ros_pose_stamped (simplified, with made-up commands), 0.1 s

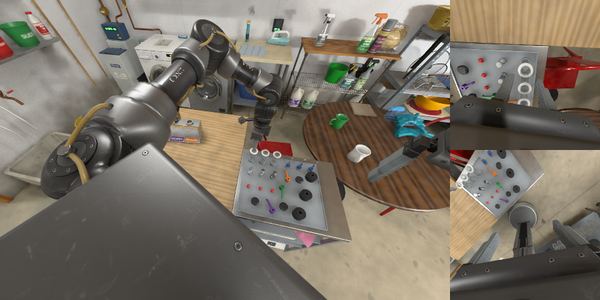R 368 -124 1359, 0 0 -100, 0 -100 0, 110. L 562 249 1021, 0 0 -100, 95 32 0, 44. Base. Head 42 53. Camera 106 49 1588, 45 40 -80, 66 -75 0
right_pose: {position: {x: 0.3677, y: -0.1240, z: 1.3589}, orientation: {x: 1.000, y: -0.001, z: 0.000, w: 0.000}}
right_gripper: {position: 0.1100}
left_pose: {position: {x: 0.5615, y: 0.2493, z: 1.0214}, orientation: {x: -0.581, y: -0.814, z: 0.000, w: 0.001}}
left_gripper: {position: 0.0440}
base: {forward: 0.0000, left: 0.0000, turn_left: 0.000}
head: {pan: 0.726, tilt: 0.924}

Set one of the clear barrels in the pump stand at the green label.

right_pose: {position: {x: 0.3673, y: -0.1237, z: 1.3591}, orientation: {x: 1.000, y: -0.001, z: 0.000, w: 0.000}}
left_pose: {position: {x: 0.5623, y: 0.2486, z: 0.9992}, orientation: {x: -0.595, y: -0.803, z: 0.000, w: 0.001}}
